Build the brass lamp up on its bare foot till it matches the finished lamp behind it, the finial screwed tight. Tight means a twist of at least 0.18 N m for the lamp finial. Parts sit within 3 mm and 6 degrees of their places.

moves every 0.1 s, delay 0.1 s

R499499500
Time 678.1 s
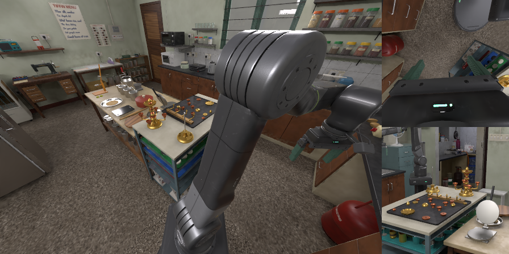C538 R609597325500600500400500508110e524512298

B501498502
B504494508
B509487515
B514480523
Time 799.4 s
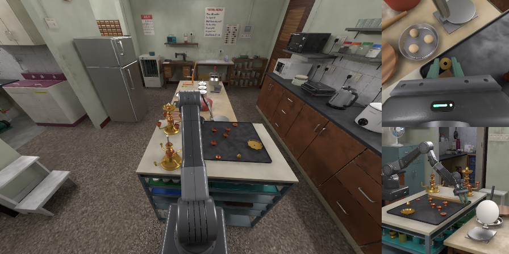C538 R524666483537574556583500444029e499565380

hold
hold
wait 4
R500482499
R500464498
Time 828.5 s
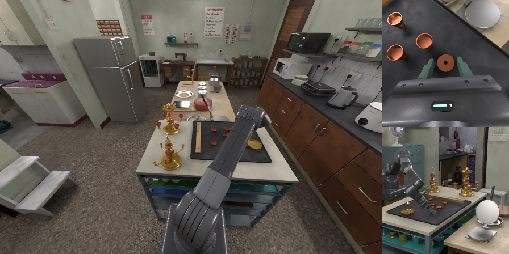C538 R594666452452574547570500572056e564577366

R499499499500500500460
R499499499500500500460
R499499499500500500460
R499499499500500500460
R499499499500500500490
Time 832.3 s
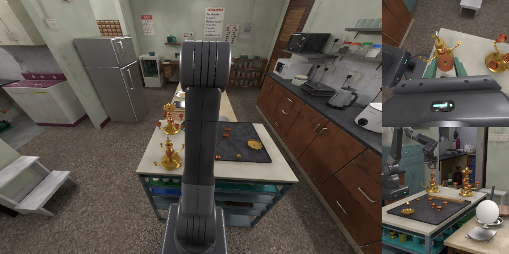C538 R487609389437575478467500594041e506516323

R477491485499493500500
R489495492499496501500
hold
R500499500
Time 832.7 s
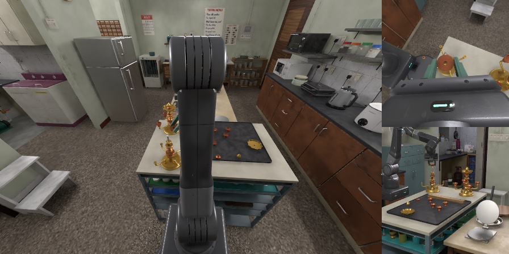C538 R476605382440575471456500590041e503515318

hold
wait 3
R501499499
hold
hold
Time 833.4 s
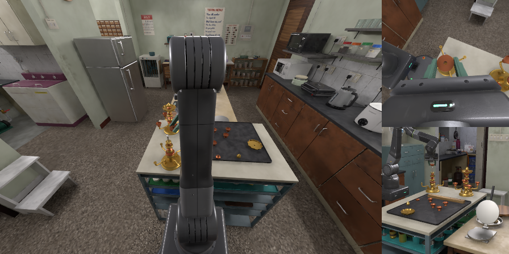C538 R476605382440574471456500590041e503515318

hold
R492501495
R484502491
R482502490
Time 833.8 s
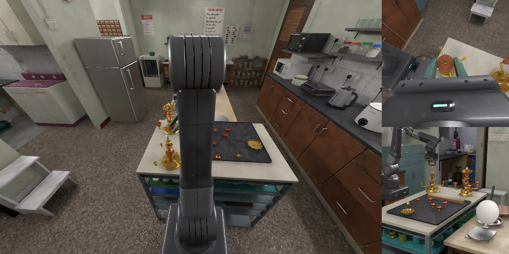C538 R474606381440574471456500590041e502515318

R484502491
R490504494
R495505496
R498507498
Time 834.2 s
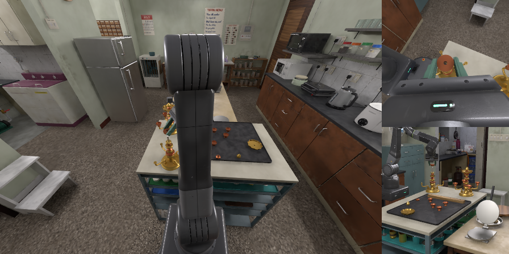C538 R468607378440574471456500590041e501514316

R500510499
R501519499
R500527499
R500526499
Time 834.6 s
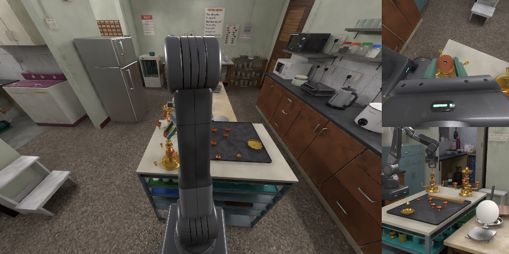C538 R468614378440574471456500590041e500515319

R500521500
R500512500
hold
hold
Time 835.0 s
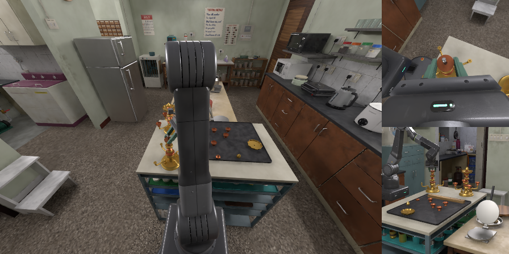C538 R468622378440574470456500590041e499517324

R500500499501500499516
hold
R500500499500500500500
hold
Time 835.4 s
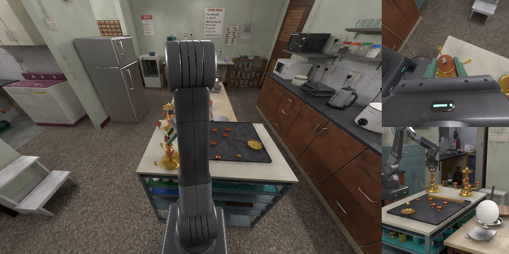C538 R468622378440575471456500590042e499517324

hold
hold
R506493502
R515482507
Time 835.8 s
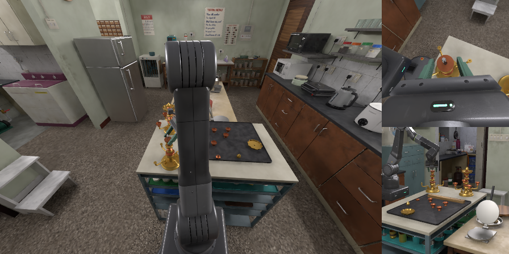C538 R468622378440574471456500590057e500517324

R526476513501498499500
R536479518502494497500
R541490522502489496500
R543504526503484494500
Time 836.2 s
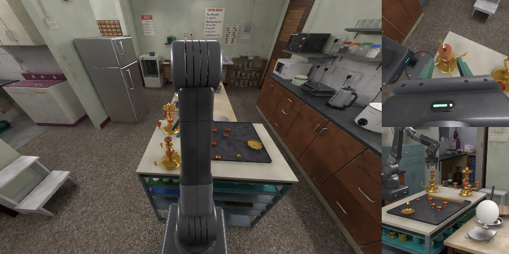C538 R481613385444577469451499587057e502517324

R543515527505482493500
R543518527506481493500
R544518527506480493500
R543519528507480494500
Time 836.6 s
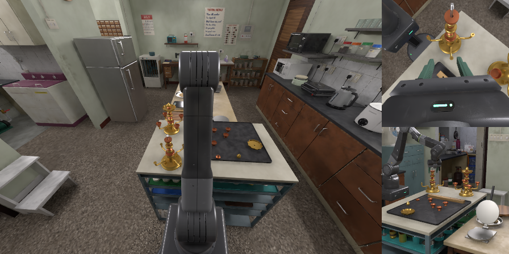C538 R500619396461584462430500571057e505523337

R543519528507481494500
R543518528508481494500
R542518528508480495500
R542518529509480496500
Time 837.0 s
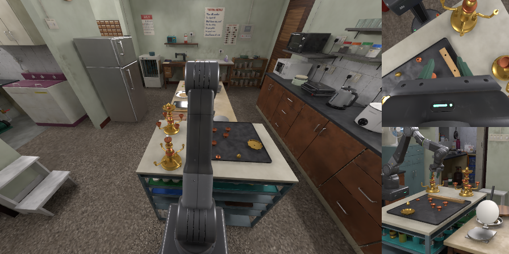C538 R518626409479590462412500548057e508531350

R543518530509481496500
R542518530509481497500
R542518530509480497500
R541518530510480498500
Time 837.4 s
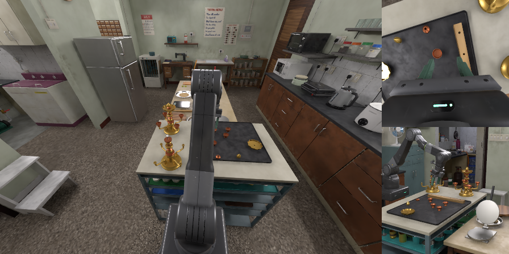C538 R537634422493595470402499521057e513538359

R541518530510481499500
R541518531510481499500
R541517531510480500500
R540517531510480501500
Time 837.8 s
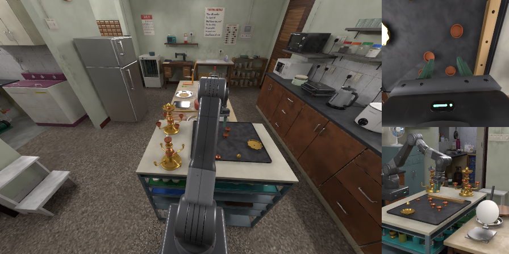C538 R555642435501598482400500493057e520547366

R539517531509481501500
R538517530509481502500
R533515526508483502500
R524511519506488502500
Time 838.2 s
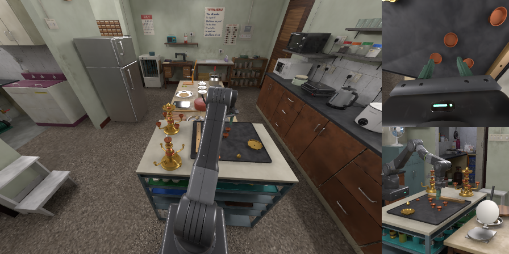C538 R572649448501600495406499465057e529558373

R513506511504493501500
R504502504
hold
hold
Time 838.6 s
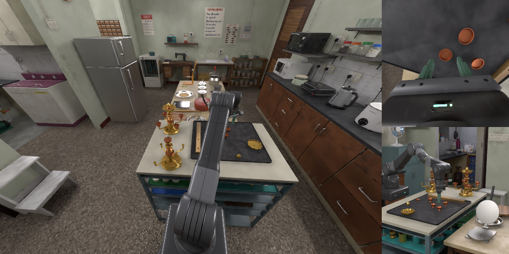C538 R577651453500600500410500457057e534565375

hold
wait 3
R498511500501499500500
R498523500
R499526500500500500500
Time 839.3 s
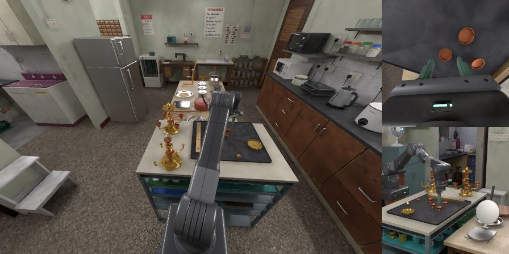C538 R577653453500600500410500456057e534565376

R500521500
R499516499
R499512499
R499506499
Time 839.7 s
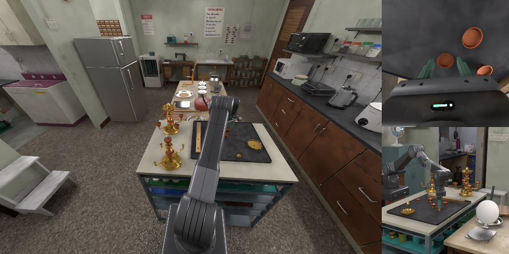C538 R577663453500600500410500456057e534570378

hold
hold
R499499499500500500460
R499499499500500500460
R499499499500500500460
